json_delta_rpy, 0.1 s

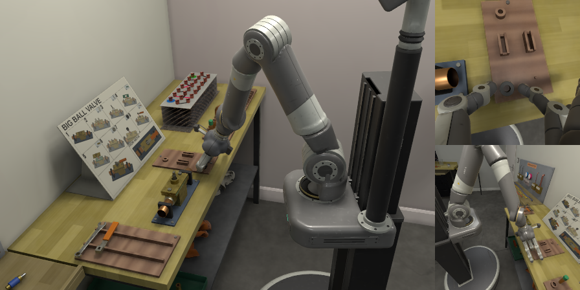R 441 -316 23, 39 -27 -88, -46 -89 7, 39, tips 0 -32 176, 30 124 157, 0 30 178, -30 121 160. Base. Camera 306 1044 932, 5 -85 -52, -100 -3 -4

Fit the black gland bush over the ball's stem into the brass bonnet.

{"arm": {"grip": 0.21, "thumb": {"thumb_x": 0.0, "thumb_y": 5.4, "thumb_z": 0.1}, "middle": {"middle_x": 0.0, "middle_y": -5.1, "middle_z": 0.1}}}
